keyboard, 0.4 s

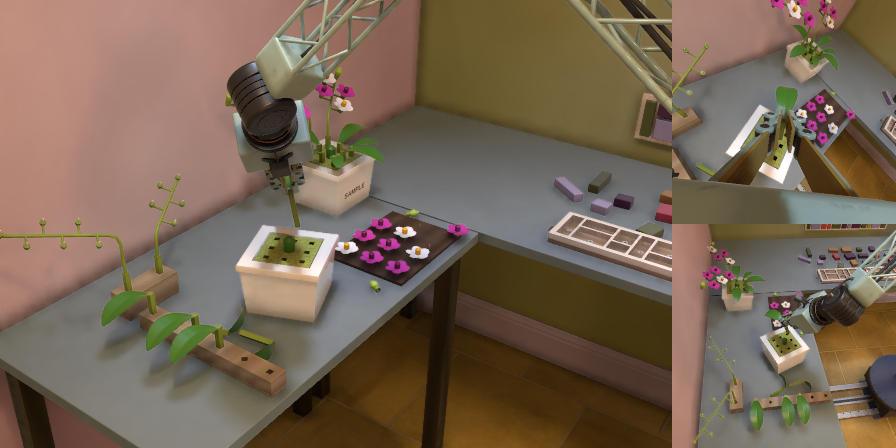R -87 669 1364, 7 74 66, 98 -18 10, 9. Camera 921, 0 49 87, 100 -1 0

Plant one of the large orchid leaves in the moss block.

> d2 f17 w7 i10 e12 j6 x8
